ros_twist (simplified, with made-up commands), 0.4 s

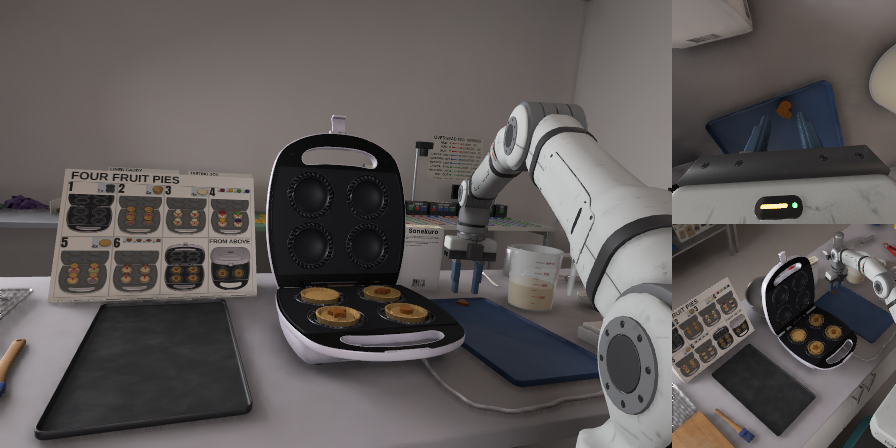R 704 -314 47, 1 1 -100, -33 -94 -1, 37. Base. Camera -102 352 327, 92 -37 -15, -36 -93 7

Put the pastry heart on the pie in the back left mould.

twist: {linear: {x: 0.003, y: 0.001, z: -0.031}, angular: {x: 0.00, y: 0.00, z: 0.04}}
gripper: {position: 0.037}
cmd_vel: {linear: {x: 0.000, y: 0.000}, angular: {z: 0.000}}
